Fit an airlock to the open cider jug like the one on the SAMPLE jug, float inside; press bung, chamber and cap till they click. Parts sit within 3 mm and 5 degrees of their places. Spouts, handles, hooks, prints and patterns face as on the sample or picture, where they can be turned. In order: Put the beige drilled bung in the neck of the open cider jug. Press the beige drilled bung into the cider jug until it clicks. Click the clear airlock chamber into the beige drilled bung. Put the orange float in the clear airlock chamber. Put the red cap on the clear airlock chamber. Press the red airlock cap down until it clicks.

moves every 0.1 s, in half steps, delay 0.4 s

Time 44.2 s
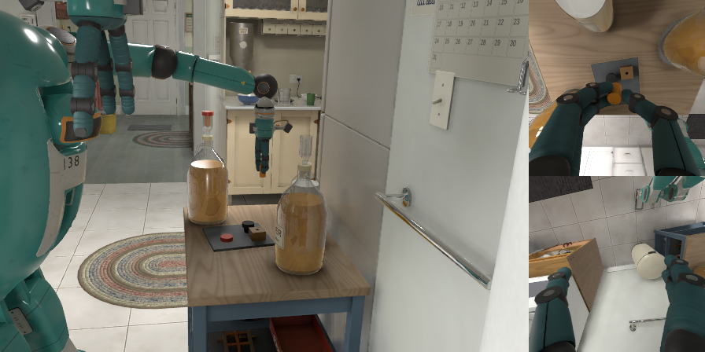C516 R452522382500600499493501600126t500425646i512574647m488574647e397484337 L499591589500600500506500400011t500514646i512487647m488486647e426519594

L527440449499534502500
L527442446500536500500
L527444446500536500500
L529446445500534500500
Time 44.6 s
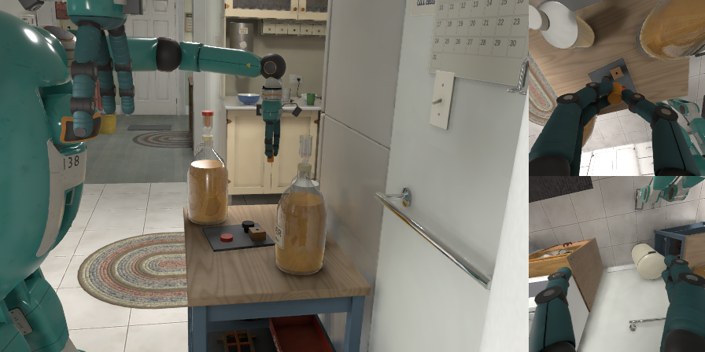C516 R452522382500600499493501600126t500425646i512574647m488574647e397484337 L504577579500600500478500402011t500514646i512487647m488486647e431514590

L531448442500534500500
L531452439500530500500
L531456439500522500500
L527464449500512500500
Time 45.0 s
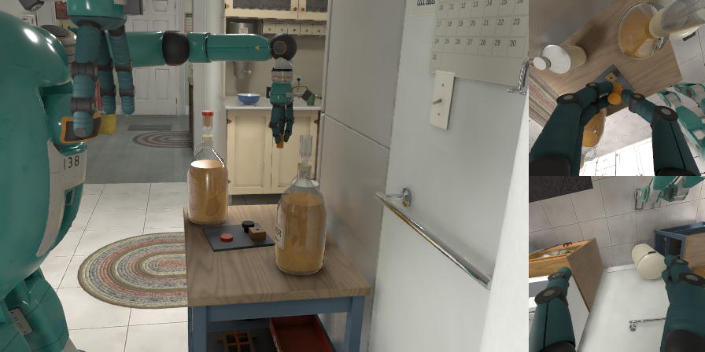C516 R452522382500600499493501600126t500425646i512574647m488574647e397484337 L510564567500600500453500412011t500514646i512487647m488486647e438510582

L520474461t500497499m500505498
L511486476
hold
hold
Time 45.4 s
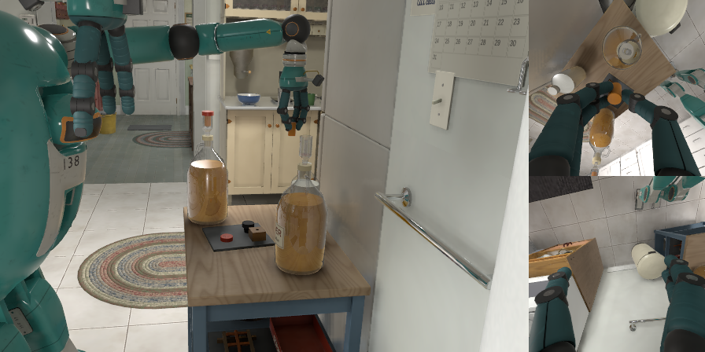C516 R452522382500600499493501600126t500425646i512574647m488574647e397484337 L517554554500600500436500423011t500514646i512487647m488486647e446505572

hold
hold
hold
hold
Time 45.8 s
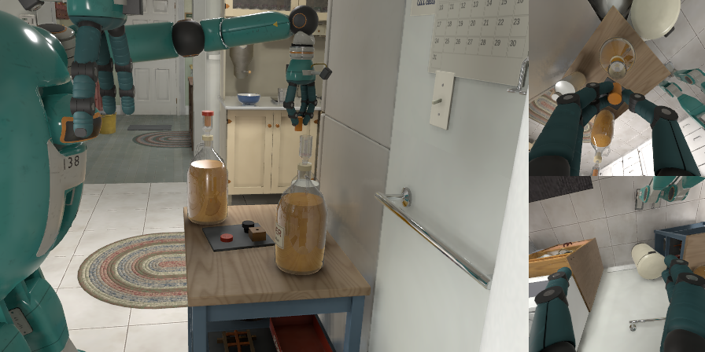C516 R452522382500600499493501600126t500425646i512574647m488574647e397484337 L519551550500600500436500423010t500514646i512487647m488486647e448504569

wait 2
L506500494
L511500488503500499500
L516500484
L519502483
L516506484
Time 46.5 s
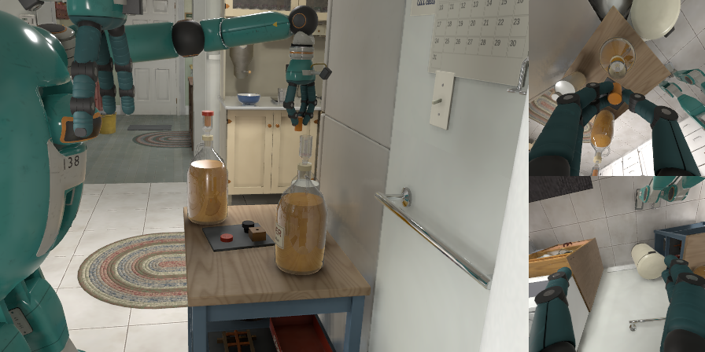C516 R452522382500600499493501600126t500425646i512574647m488574647e397484337 L519552550500600500436500423010t500514646i512487647m488486647e448505568

L513508489
L507510495
L502514497
L500516500
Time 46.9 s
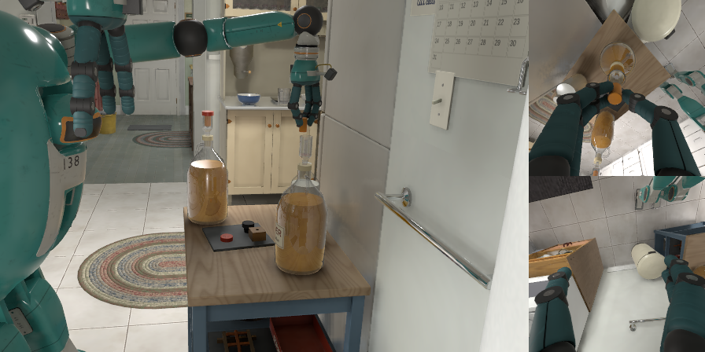C516 R452522382500600499493501600126t500425646i512574647m488574647e397484337 L523552546500600501436501423010t500514646i512487647m488486647e451504563

L500514500
L500512500
L500510500
L500506500
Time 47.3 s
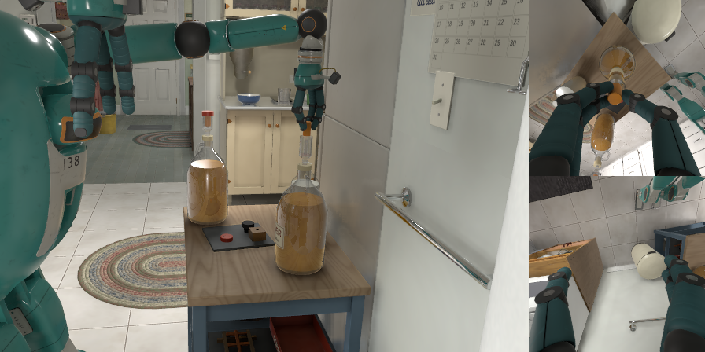C516 R452522382500600499493501600126t500425646i512574647m488574647e397484337 L524555545500600501436501423010t500514646i512487647m488486647e452506562

L500504500
hold
hold
hold
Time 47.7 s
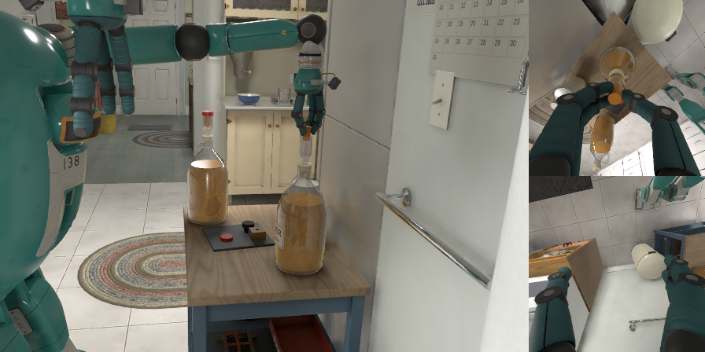C516 R452522382500600499493501600126t500425646i512574647m488574647e397484337 L524557545500600501436501423010t500514646i512487647m488486647e451507562

L500498500t500498499i500501499m500502499
Lt500501500i500501500m500501500
L500496500t500501500i500498500m500498500
Lt500503500i500497500m500497500
L500498500t500504500i500495500m500496500
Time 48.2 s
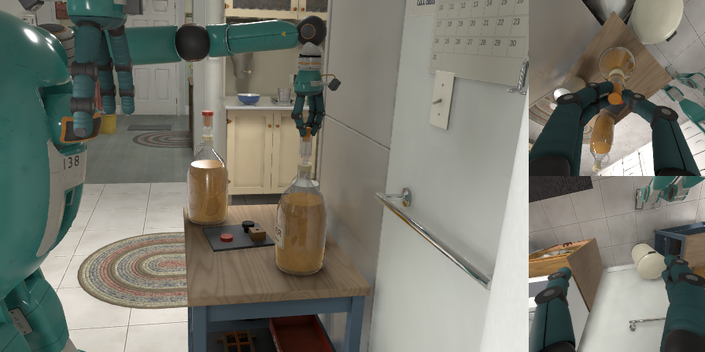C516 R452522382500600499493501600126t500425646i512574647m488574647e397484337 L524557545500600501436501423011t500514646i512487647m488486647e451507562

Lt500507500i500492500m500493500
hold
hold
hold
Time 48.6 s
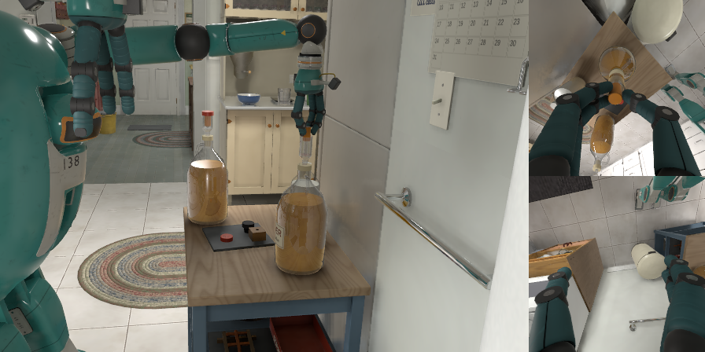C516 R452522382500600499493501600126t500425646i512574647m488574647e397484337 L524557545500600501436501423015t500517646i512485647m488484647e451507562

hold
hold
hold
hold
